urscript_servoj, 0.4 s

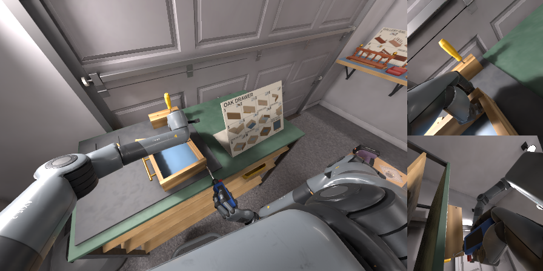R joints 20 64 -103 96 -123 -90 96, 280 -155 45, 98 17 3, -16 81 57, 34, tips 0 21 121, 25 66 124, 6 77 124, -14 68 121. L joints 68 18 -83 72 32 -69 89, 659 -66 71, 3 1 -100, -99 -11 -3, 8, tips 17 -34 122, 25 -59 126, 6 -57 126, -13 -55 122. Torso joints 722. Base. Camera 125 -26 634, 62 -22 -75, -33 -94 0
servoj([0.3413, 1.1112, -1.8006, 1.6696, -2.1434, -1.5684, 1.6689]) # right
rq_move(164) # right
set_thumb([0.000, 0.021, 0.121]) # right
set_index([0.025, 0.066, 0.124]) # right
set_middle([0.006, 0.077, 0.124]) # right
set_ring([-0.014, 0.068, 0.121]) # right
servoj([1.1848, 0.3126, -1.4418, 1.2639, 0.5595, -1.1987, 1.5532]) # left
rq_move(235) # left
set_thumb([0.017, -0.034, 0.122]) # left
set_index([0.025, -0.059, 0.126]) # left
set_middle([0.006, -0.057, 0.126]) # left
set_ring([-0.013, -0.055, 0.122]) # left
set_torso([0.722])
set_base([0.000, 0.000, 0.0000])

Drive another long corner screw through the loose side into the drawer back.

servoj([0.3638, 1.1131, -1.7957, 1.6701, -2.1370, -1.5547, 1.7041]) # right
rq_move(204) # right
set_thumb([0.020, 0.068, 0.102]) # right
set_index([0.023, 0.044, 0.115]) # right
set_middle([0.006, 0.062, 0.121]) # right
set_ring([-0.015, 0.062, 0.119]) # right
servoj([1.1831, 0.3095, -1.4387, 1.2849, 0.5718, -1.2085, 1.5534]) # left
rq_move(255) # left
set_thumb([0.023, -0.074, 0.098]) # left
set_index([0.022, -0.027, 0.109]) # left
set_middle([0.006, -0.038, 0.116]) # left
set_ring([-0.012, -0.046, 0.118]) # left
set_base([0.000, 0.000, -0.0004])
